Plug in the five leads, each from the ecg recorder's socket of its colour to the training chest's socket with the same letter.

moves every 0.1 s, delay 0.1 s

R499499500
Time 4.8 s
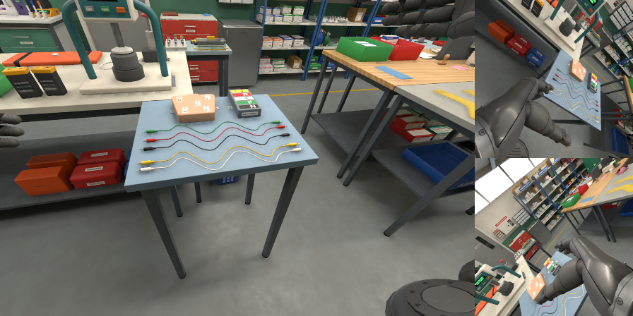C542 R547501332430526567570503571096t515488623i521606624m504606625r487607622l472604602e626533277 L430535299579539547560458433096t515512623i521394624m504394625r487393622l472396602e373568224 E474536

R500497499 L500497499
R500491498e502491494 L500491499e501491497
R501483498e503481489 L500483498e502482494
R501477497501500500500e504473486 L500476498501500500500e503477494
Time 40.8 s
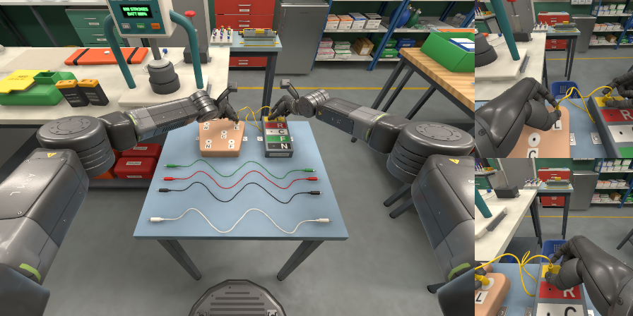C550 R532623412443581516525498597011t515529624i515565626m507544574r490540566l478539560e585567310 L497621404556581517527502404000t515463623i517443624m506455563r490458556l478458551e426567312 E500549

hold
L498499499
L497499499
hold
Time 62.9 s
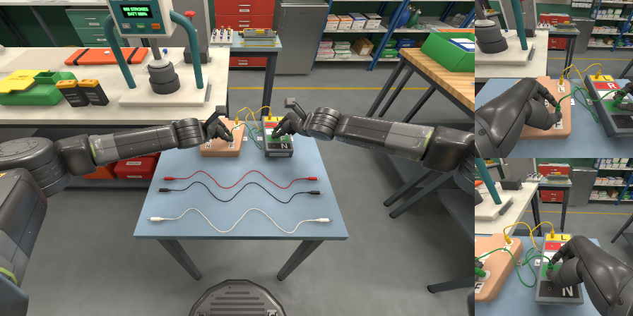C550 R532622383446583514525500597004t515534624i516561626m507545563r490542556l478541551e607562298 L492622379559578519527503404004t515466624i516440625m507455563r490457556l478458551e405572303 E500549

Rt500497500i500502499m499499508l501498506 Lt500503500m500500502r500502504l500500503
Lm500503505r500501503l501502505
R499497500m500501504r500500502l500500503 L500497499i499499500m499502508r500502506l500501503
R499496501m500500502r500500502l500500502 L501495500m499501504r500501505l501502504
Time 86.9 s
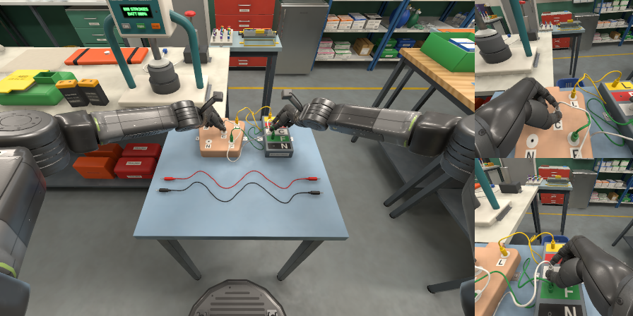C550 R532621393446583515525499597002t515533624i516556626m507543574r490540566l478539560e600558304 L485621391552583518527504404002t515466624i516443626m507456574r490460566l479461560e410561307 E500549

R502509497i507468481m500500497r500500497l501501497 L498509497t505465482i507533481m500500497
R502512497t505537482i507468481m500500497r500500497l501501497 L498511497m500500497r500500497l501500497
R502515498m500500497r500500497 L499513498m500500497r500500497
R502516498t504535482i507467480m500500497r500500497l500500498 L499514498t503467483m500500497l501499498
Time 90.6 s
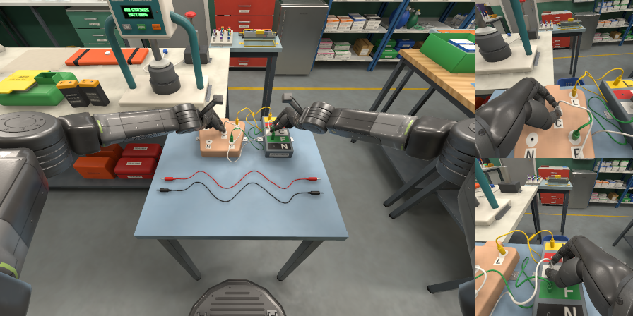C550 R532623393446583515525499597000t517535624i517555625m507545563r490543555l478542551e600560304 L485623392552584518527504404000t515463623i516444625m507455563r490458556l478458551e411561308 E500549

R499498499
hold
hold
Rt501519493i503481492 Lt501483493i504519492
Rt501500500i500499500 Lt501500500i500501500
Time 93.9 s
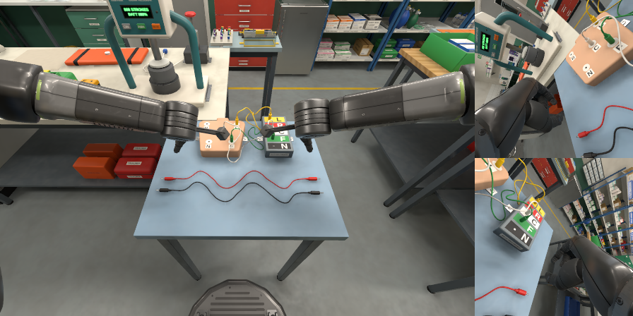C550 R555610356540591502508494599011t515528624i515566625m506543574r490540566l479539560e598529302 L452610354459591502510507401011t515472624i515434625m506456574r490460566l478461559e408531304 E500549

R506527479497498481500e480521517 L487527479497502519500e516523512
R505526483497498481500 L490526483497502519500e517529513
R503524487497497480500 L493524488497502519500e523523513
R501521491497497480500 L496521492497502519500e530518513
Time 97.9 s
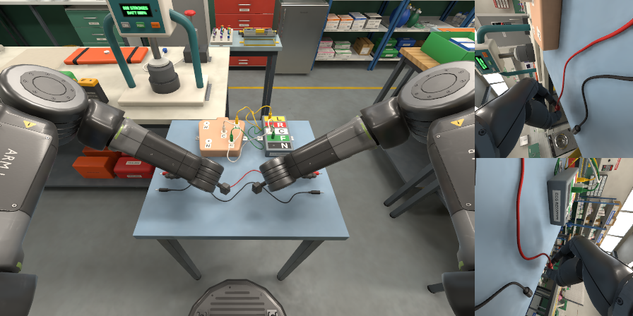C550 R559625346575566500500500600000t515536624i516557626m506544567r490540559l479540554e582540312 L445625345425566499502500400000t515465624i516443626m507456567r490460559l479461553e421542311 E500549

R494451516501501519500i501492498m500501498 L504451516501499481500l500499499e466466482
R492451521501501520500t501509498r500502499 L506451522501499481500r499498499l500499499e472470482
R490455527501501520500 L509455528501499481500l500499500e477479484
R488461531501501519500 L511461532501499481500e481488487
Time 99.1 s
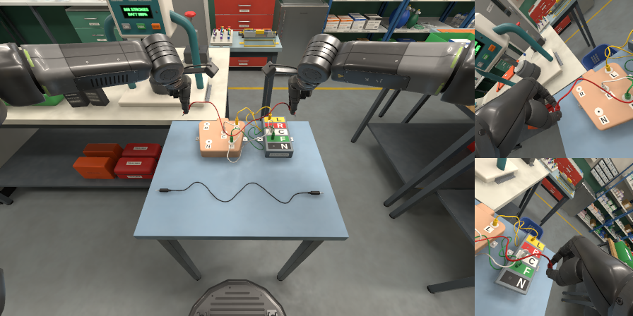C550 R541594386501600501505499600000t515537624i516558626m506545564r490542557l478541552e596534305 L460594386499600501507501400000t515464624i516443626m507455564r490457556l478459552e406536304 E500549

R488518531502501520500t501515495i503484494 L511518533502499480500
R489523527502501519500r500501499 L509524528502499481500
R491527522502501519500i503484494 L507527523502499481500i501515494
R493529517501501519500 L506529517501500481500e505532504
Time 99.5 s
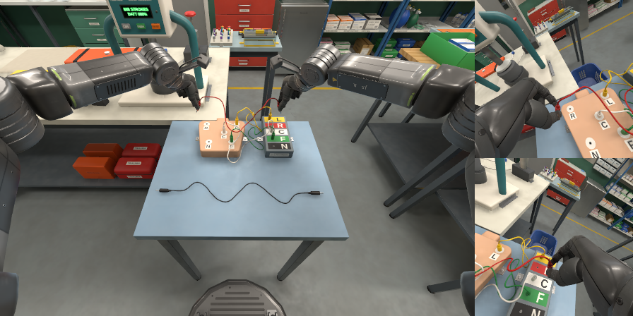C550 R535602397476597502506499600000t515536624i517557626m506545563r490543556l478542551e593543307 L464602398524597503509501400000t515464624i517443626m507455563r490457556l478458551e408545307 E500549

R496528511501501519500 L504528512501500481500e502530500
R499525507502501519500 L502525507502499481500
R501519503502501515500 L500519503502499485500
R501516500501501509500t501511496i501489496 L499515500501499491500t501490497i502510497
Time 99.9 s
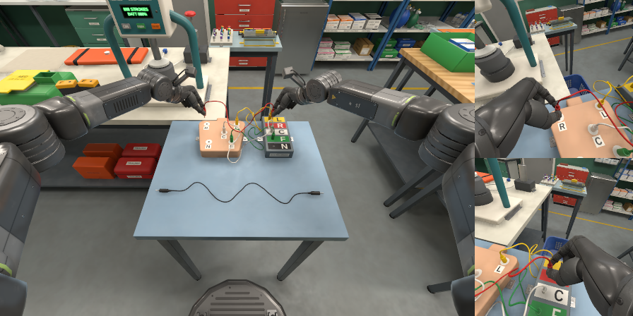C550 R533614402449586504507500600000t515536624i517557626m506545563r490543556l478542551e594559307 L467614403551586505510500400000t515464624i516443626m507455563r490457556l478458551e408560306 E500549

R500511498501501504500t501507498i500492498 L500510498500500495500t501494498i501506498
R500506498t501508498m500500501r500500501 L500506498500500498500m500500501r500500501l501501500
R500503498500500501500r500499501l501499501 L500503498l501501501
Rm500500502 Lm500501502
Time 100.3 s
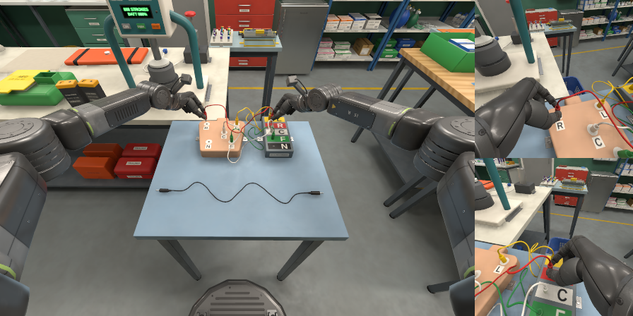C550 R533617402445584505508500600000t515536625i516558627m506545563r490543557l478542551e594562307 L467617403555583506510500400001t515465624i516442626m507455563r490457557l478459552e408564306 E500549

R500499499500500500500
hold
L500499499
hold
hold
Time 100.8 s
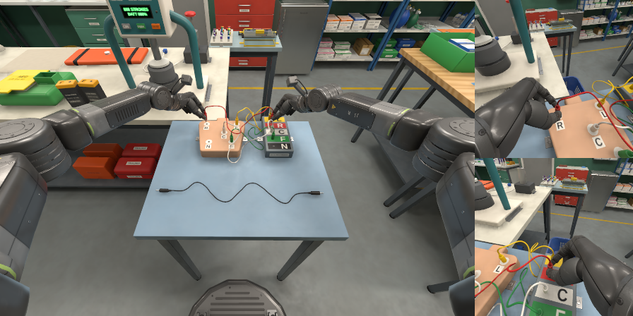C550 R533617402445584504508500600000t515536625i516558627m506545565r490542557l479541552e594562307 L467617403555584506510500400001t515465624i516442626m507456565r490457557l479459552e408564306 E500549

R499500498501500500500 L500501499501500499500
R499502497502500501500 L500503500501500498500
R500503497502500501500 L500504500501500498500
R500503498 L500504499501500498500
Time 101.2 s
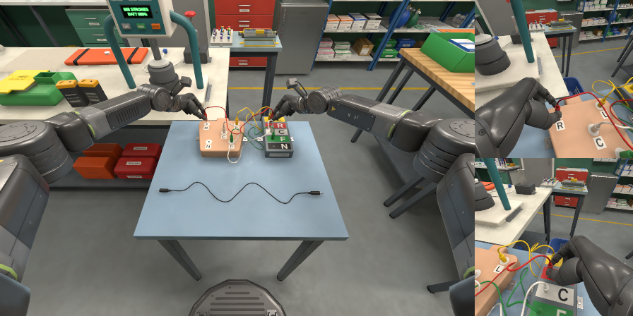C550 R533618402445583506508498600000t515536625i516558627m506545565r490542557l479541552e595563307 L467618404556582506510501400001t515465624i516442626m507456565r490457557l479459552e409565306 E500549

R500503498 L500504498
R499503498 L500504499
R499503498 L500503499
R500503499 L500502498
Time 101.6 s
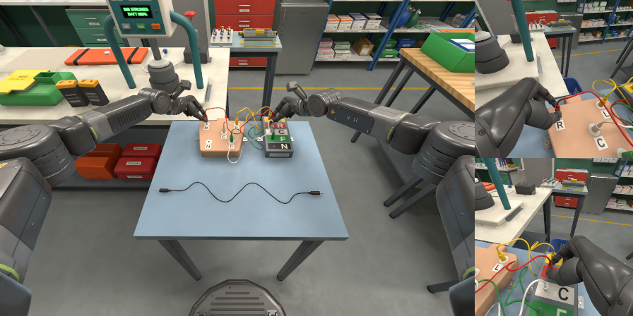C550 R533620402444583506508498600000t515536625i516558627m506545565r490542557l479541552e595564306 L467621404557582507510501400000t515465624i516442626m507456565r490457557l479459552e409567306 E500549

hold
Rt501509497i501491497r500500501 L500500499
Rt501510496i502489496r500501500
Rt501512496i502488496m500500499r500501499
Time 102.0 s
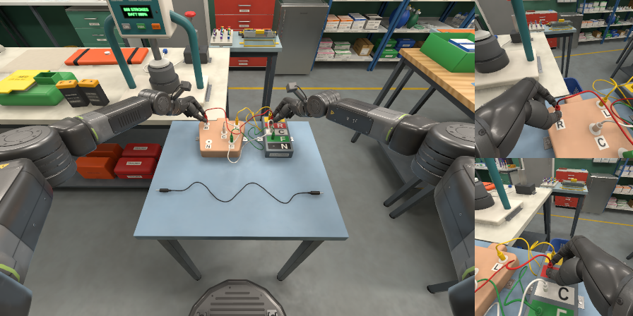C550 R533620402444583506508497600000t516536625i516558627m506545565r490542558l479541552e594564307 L467621404557582507510502400000t516465624i516442626m507456565r490457557l479459552e409568306 E500549

Rt501513495i502486495m500500498l500501499
Rt502517494i503483494 Lt500492498i501509498r500500501
R499500498t503525490i505475489 L500500498t501488497i502512496r500500499
R499502498t503527488i505472487 L500501498t501488496m500499499l500500499
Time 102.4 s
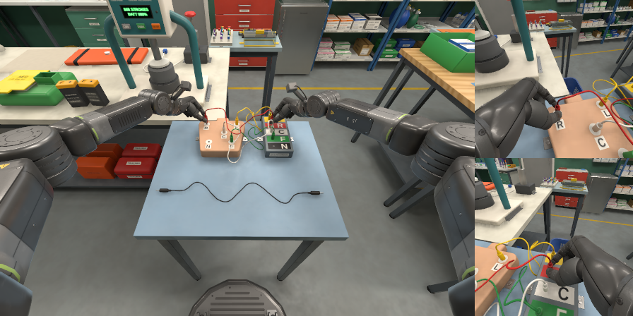C550 R533621402444583506508498600000t516537624i516558626m506545563r490543557l478542551e594565307 L467621404557582507510501400000t516465624i516443626m507456565r490457558l479459552e409568306 E500549

R500503498 L500503498t501486495i502514494
R500505498 L500505498t501483494i503517494m500499498l500499499
R500506498500500500500i505471486r500500499 L500506498t502481493i504519492
R500507498 L500505499t502479492i504522491
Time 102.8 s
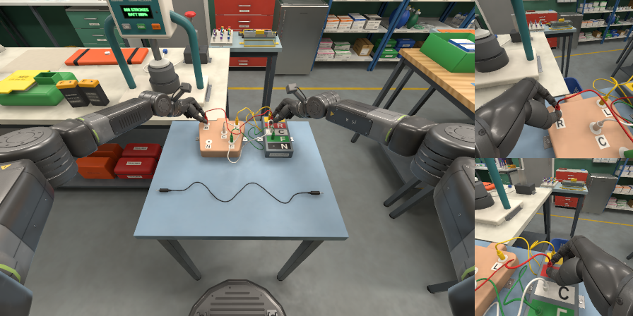C550 R533621402444583507508497600000t516538624i517558627m506545563r490543557l478542551e594565307 L467623404557582507510502400000t515464624i516443626m507455563r490457557l478458551e409568306 E500549

L500503499t502476490i502524488r500499499
R499503499 Lt503474489i501526487
R499501499 L500500499
R499499498 L500498500
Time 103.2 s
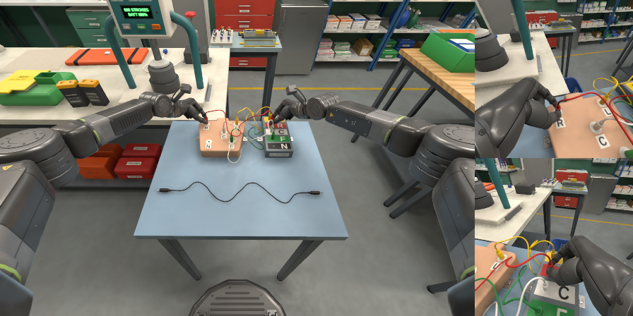C550 R533622403444583507508497600000t516538624i516558626m506545563r490543556l478542551e594566307 L467623404557582507510502400000t515464624i516444625m507455563r490457556l478458551e409569306 E500549

R499499498 L500498500t505473488
L500498499
hold
Lt504481493i504519493
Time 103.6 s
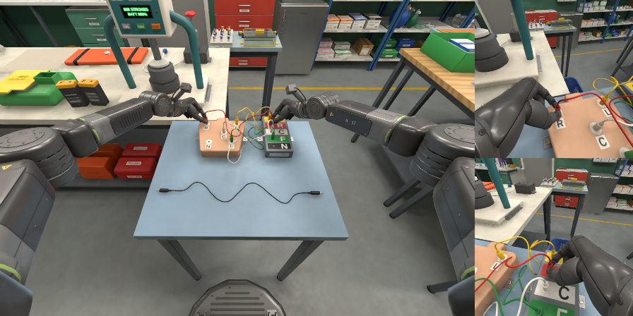C550 R533622402444583507508497600000t516538624i516558626m506545563r490543556l478542551e594565306 L467623404557582507510501400000t515464624i516444625m507455563r490457556l478458551e409568305 E500549

Lt503488496i502511496
Li499512495
Lt502485495i496516493
Lt503488496i500514495
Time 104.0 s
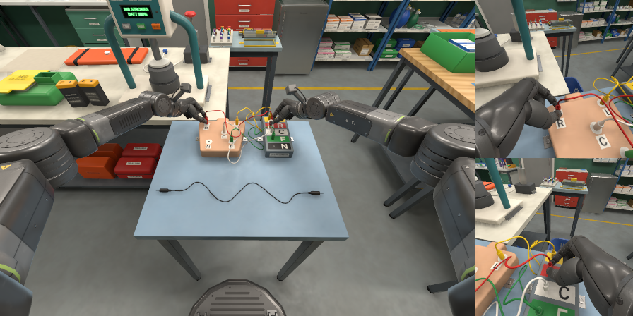C550 R533622402444583507508497600000t516538624i516558626m506545563r490543556l478542551e594565306 L467623404557582507510501400000t515464624i516443626m507455563r490457556l478458551e409568305 E500549

Li502513495
Rt501513495i503485494 Lt502494498i501506498
Rt500499500i500499500 L500499498t499500500i501500500
R499497499i500501500 L501498498t500501500i500499500
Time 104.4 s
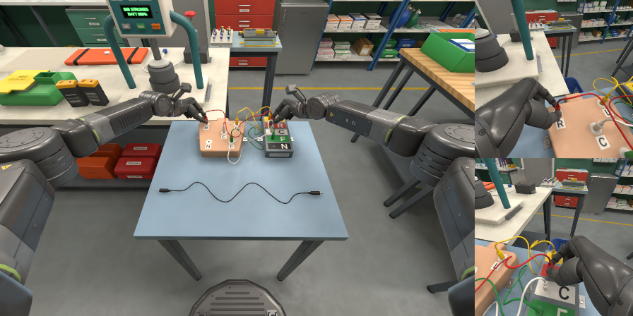C550 R533622402444583507508497600000t516537624i516559626m506545563r490543556l478542551e594565306 L467623404557582507510501400001t515464624i516442626m507455563r490457556l478458551e409568305 E500549

R498495500t500499500i499501500 L501496498t500501500i500499500
R497495501t500499500i499501500 L502495498t500502500i499498500
Rt500498500i499502500 L501496498t500503500i499498500
Rt500494500i499506499m500500502r500500503l500498502 Lt500505500i499496499m500502503r500502503l501502502
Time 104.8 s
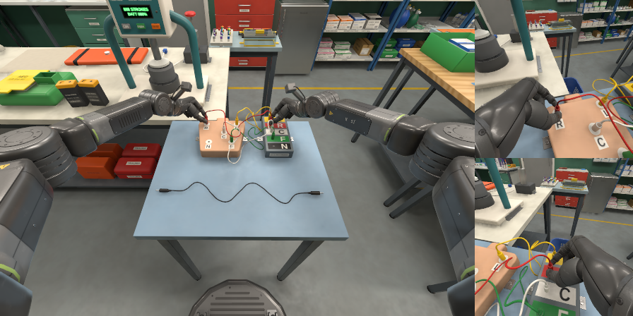C550 R532621402444583506508498600003t515535624i515560627m506545563r490543556l478542551e594565307 L467622404557582507510501400004t515466624i516440626m507455563r490457556l478458551e409568305 E500549

Rt500493500i500504499m500499507r500499504l500499503 Lt500503500m500501504r500501503l500501502
Rt500496500i500502499m500500505r500497505l501498506 Lm500501508r500502507l501502506
Rt500499500m500500503r500498505 Li500499500m499499505r500500504l500500504
Rt500506500i501494500m500500506r500499506l501499505 Lt500495500i500504500m499500507r500501507l501501506
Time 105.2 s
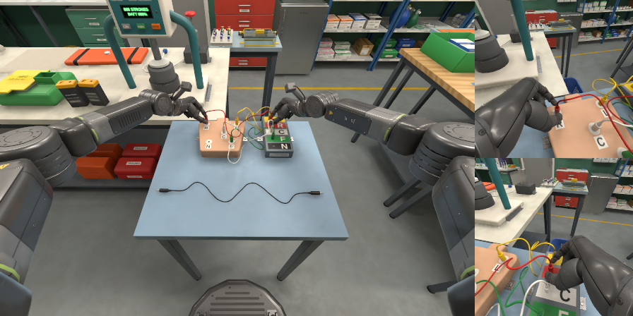C550 R532621402444583506508497600011t515529624i515564626m506544568r490541561l479540556e594565307 L467622404557582507510501400009t515470624i515436625m507456569r490459561l479460555e409568305 E500549

R500498499 L501498499r500501504
Ri501494500 Li500505500
Rt500504500i500494500 Lt500496500i500505500
R500499499t500499500 L500499498t500496500i500505500
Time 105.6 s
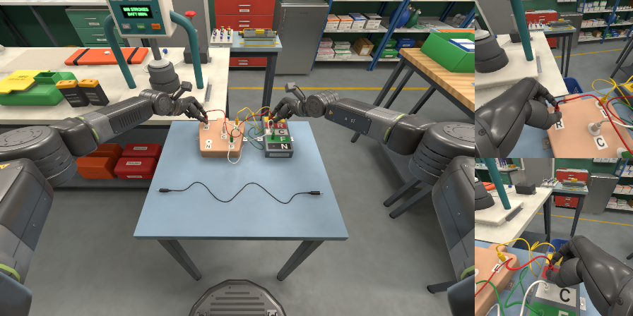C550 R532621403444583506508497600003t515534625i516558626m506544574r490540566l479539559e594565307 L467621404557582507510501400002t515465624i516441626m506456574r490460566l479461560e409568305 E500549

R501501498t501513495i502486494m500500499r500500499l500500499 L499501498t501494498i501507498
R502505497t503528488i505473486m500500497r500500497l500500497 L499504498t503480492i504521491m500500497r500500498l500500498
R502509496t505539480i508466478 L499507497t504467483i507532482r500500497
R502512496t505537481i507467480m500500497r500500497 L499509497t504464481i507534480m500500497l500500497
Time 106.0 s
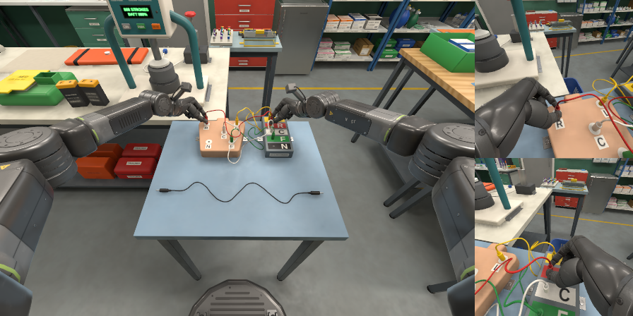C550 R532621403444582507508497600000t515535624i517555625m506544572r490540563l479539557e594566307 L467622404558581507510502401000t516463624i517443625m506456572r490460564l479461558e409569306 E500549

R502515497i507467480m500500497r500500497l501501498 L499512497t504464481i506535479m500500497r500500497
R501517497m500500497l501501498 L499513498m500500497r500500497l501500498
R500517497m500500497r500500497l501501498 L500513498i507535479m500500497r500500497l501499498
Ri507466479m500500497l500500498 L500511498m500500497r500500497l501499498
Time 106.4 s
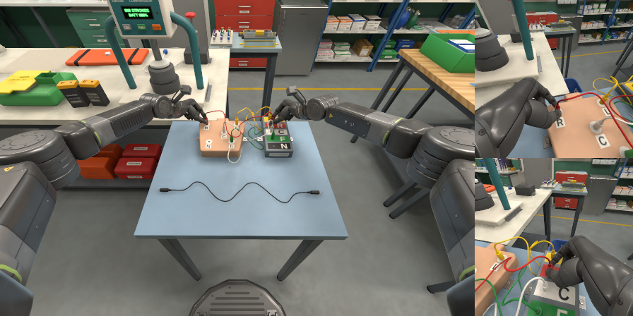C550 R533623404443582508508496600000t517535624i516555625m507544569r490540561l479540555e594567308 L467624405558581508510503401000t516462624i517443625m506456569r490460561l479461556e409570306 E500549

Rm500500497r500501497l500500498
R500509497 L500507498m500500497r500499497l500500498
R499503498m500500497l500501498 L501502498
R498499498r499501498 L501499499m500500497l500500498e501493503
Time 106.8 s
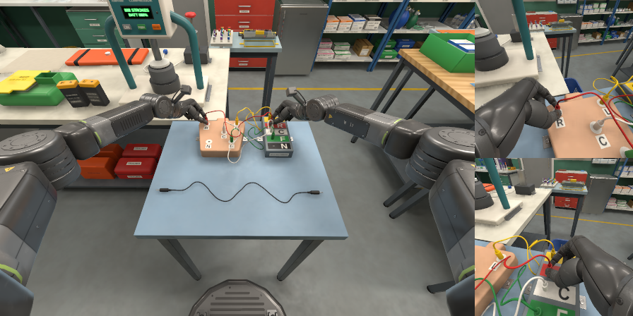C550 R533623403444582507508497600000t518535624i517555625m507544565r491541558l479541552e593567307 L467623404558581507510502401000t516462624i516443625m506456565r491459558l479460553e410570306 E500549

R498497499 L501497499e501493503
R498497498 L501496499m500499498r499499499l500499499e501497501
R498497498t503534483i506469482m500501499r500502499l500501499
Rt502526489i504475488m500501498
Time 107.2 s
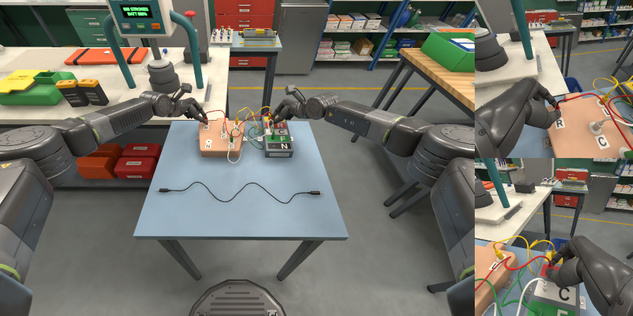C550 R532623402444583506508498600000t516535624i517555625m507544563r490542556l478541551e593566306 L467623404557582507510501400000t515463624i516443625m506455563r490458557l479459552e409568306 E500549

Rt502519493i503482492 Lr500499499l500499499
Rt502521492i503480491
Rt503525490i504476488
Rt502521492i503480491 Lt504472487i505527486
Rt501507498i500492497 Lt501490497i501510497
Rt500499500i499500500 Lt500501500i500499500
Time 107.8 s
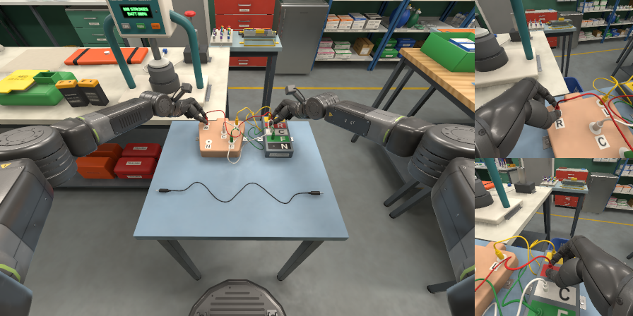C550 R532623402444583506508498600001t516535624i517556625m507545562r490543555l478542551e594566306 L467623403557582507510501400000t515463624i516443625m506455563r490458556l478458551e409568305 E500549

Rt500499500i499501500 Lt500501500i500499500
Rt500498500i499502500 Lt500501499i500499499
Rt501498500 Lt501501499i500499499
Rt500495500i499506500m500500502r500499501l500499501 Lt501506500i500495500m500500502r500501502l500501501
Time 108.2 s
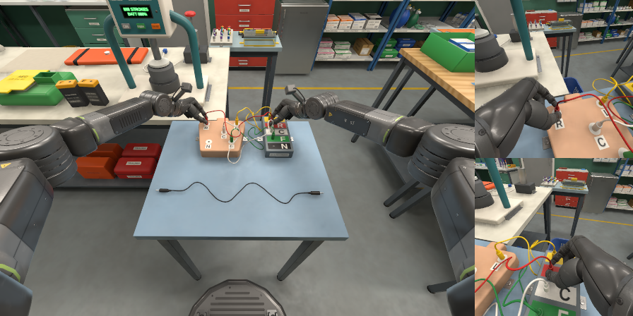C550 R532622402444583506508497600004t516533624i516559626m507545562r490543555l478542551e594566306 L467622404557582507510501400003t514466624i516441625m506455563r490458556l478458551e409568306 E500549

Ri500506500m500500504r500499502l501497503 Lt501507500i499493500m500499504r500501504l501502503
Rt499497500i499505500m500498508r500498506l501498505 Lt500505501i499495501m500500505l501502506
Rm500499504r500499504l500499503 Li499498500m500502508r500501506l500501504
R501498499m500499506r500499506l500501504 L500498498m500502506
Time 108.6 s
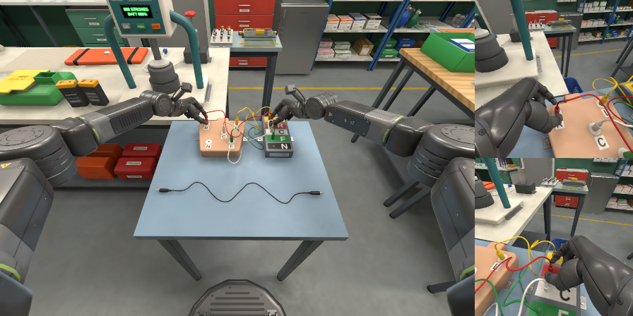C550 R532622402444583506508497600011t516528624i515565626m507544567r490541560l479540554e594566307 L467622404557582507510501400013t515472624i515434626m506455567r490459560l479460555e409568306 E500549

R503493498m499500505r500499505l500499504 L497493498m500500502r500501505l500500502
R506486497m499500505l501499504 L494486498500500501500m500500502r500500502
R511475494500500497500 L489475495500500504500m500500502r500500502
R514466491500500492500m500500502r500500501 L486467490500500508500m500500502l500500502
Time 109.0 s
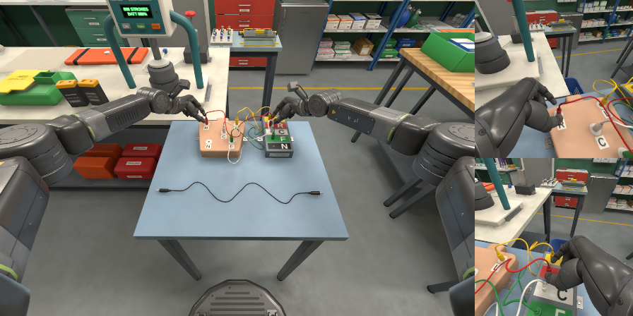C550 R534619402445583506508497600011t515528624i515565626m506543573r490540565l479539559e595564306 L465619403556582507510501400012t515472624i515434625m506456572r490460565l478460557e408566305 E500549

R513465483499499487500 L486466482499501513500m500500502
R511469474498499483500 L488470474499501517500
R510477467498499481500e513466491 L489476467499501519500l501501501e485466492
R509482462498500480500 L491482462499501520500
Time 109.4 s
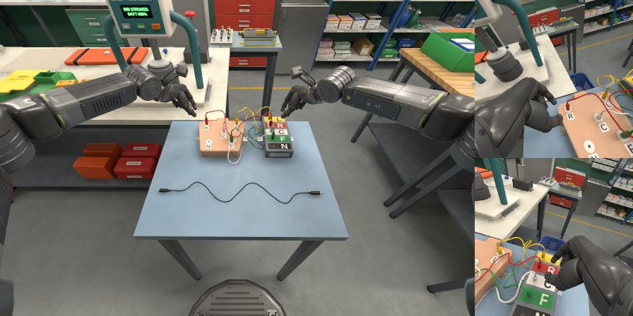C550 R540606394463593505507497600011t515528624i515565626m506543574r490540566l479539559e602552303 L459606395539592506509503400012t515472624i515434625m506457574r490460566l478460559e400554302 E500549

R508487459498500480500 L492488460499501520500
R507492459498499480500 L492492459499501520500
R508497459498499480500 L492496459498501520500
R508499459498499480500 L492499459498501520500e497484495
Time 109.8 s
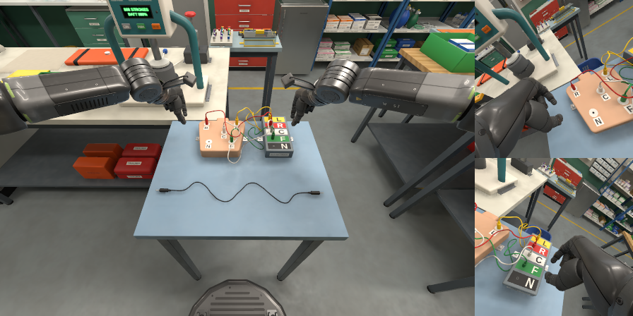C550 R546601376495600504505496600011t515528624i515565626m506543574r490540566l479539559e608539298 L454602377507600504507504400012t515472624i515434625m506457574r490460566l479461560e394542297 E500549

R508502459497499480500 L493503459498501520500e500484497
R507506459497499480500 L493506459498501521500e503488500
R507512458498499480500 L493511458498501521500e506492503
R507517458498500480500 L493517458498501520500e507496505
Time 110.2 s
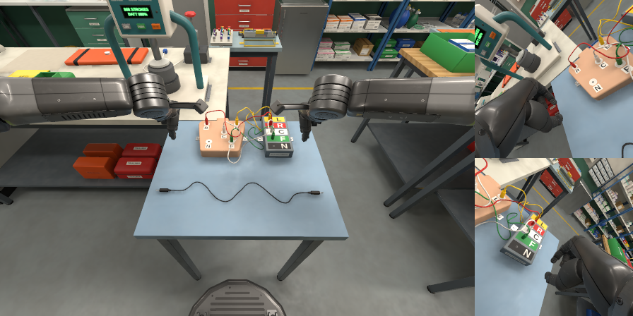C550 R550603361519598503504497600011t515528624i515565626m506543574r490540566l479539559e608536297 L450603362481598503505504400012t515472624i515434625m506457574r490460566l479461560e394537296 E500549

R508521460498500480500 L493522459498501520500e511501509
R508525460497499480500 L492526460498501520500e515504512
R507527462497499480500 L493527463499501520500e521507516
R506528464498500479500 L494528465499501520500
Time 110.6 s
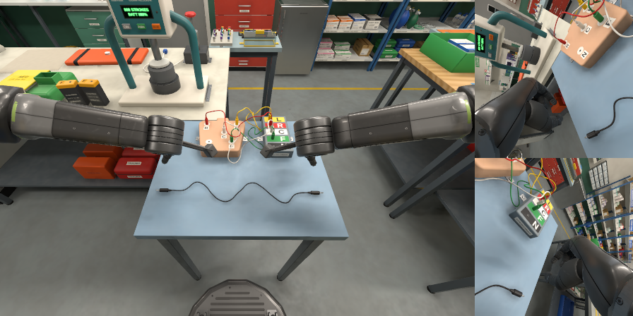C550 R555612344546589501502498600011t515528624i515565626m506543574r490540566l479539559e603535301 L446613345454589501503503400012t515472624i515434625m506457574r490460566l479461560e398537299 E500549

R505526471498500480500 L496526471499501520500
R504526478498500480500 L497526477498500520500
R502522485498499480500 L499522484498500520500
R500518490498499481500 L500518490499501519500e537516516
